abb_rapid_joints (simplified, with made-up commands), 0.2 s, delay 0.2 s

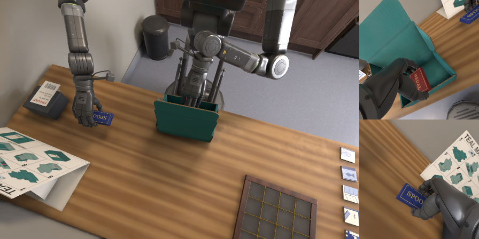R joints 65 50 -84 81 55 -42 36, 575 -298 899, 0 0 -100, 99 14 0, 47, tips 16 16 124, 21 78 126, 4 78 125, -13 78 122, -27 75 109. L joints 35 18 -53 118 14 -101 61, 404 32 953, -7 -8 -99, -100 -2 7, 70, tips 16 -6 125, 20 -92 126, 4 -91 125, -13 -92 121, -27 -89 109. Torso joints 391. Base. Camera 781 114 1590, -39 -12 -91, -31 95 1
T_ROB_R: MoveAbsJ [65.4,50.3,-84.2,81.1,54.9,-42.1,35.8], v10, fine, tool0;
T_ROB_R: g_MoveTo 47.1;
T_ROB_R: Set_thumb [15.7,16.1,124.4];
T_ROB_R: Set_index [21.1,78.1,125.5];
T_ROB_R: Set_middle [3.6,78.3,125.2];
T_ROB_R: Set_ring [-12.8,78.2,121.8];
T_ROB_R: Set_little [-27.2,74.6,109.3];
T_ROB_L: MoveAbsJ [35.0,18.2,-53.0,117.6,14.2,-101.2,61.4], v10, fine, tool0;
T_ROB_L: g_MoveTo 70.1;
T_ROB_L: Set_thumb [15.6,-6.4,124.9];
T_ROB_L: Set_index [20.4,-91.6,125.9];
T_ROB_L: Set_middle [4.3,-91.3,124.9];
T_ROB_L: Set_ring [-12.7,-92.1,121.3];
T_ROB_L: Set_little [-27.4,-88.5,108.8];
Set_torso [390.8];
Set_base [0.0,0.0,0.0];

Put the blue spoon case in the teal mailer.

T_ROB_R: MoveAbsJ [65.8,50.0,-83.2,87.8,49.0,-48.0,44.8], v150, fine, tool0;
T_ROB_R: g_MoveTo 32.5;
T_ROB_R: Set_thumb [15.8,33.3,121.3];
T_ROB_R: Set_index [21.0,68.5,124.4];
T_ROB_R: Set_middle [3.7,72.6,124.2];
T_ROB_R: Set_ring [-12.6,75.6,121.6];
T_ROB_R: Set_little [-27.2,75.2,109.3];
T_ROB_L: MoveAbsJ [35.8,13.9,-59.8,101.6,4.6,-91.6,64.5], v400, fine, tool0;
T_ROB_L: g_MoveTo 55.4;
T_ROB_L: Set_thumb [14.7,-23.3,123.9];
T_ROB_L: Set_index [20.2,-85.7,126.3];
T_ROB_L: Set_middle [3.9,-82.9,124.9];
T_ROB_L: Set_ring [-12.7,-90.6,121.4];
T_ROB_L: Set_little [-27.5,-88.6,108.8];
Set_base [-0.1,0.0,0.0];
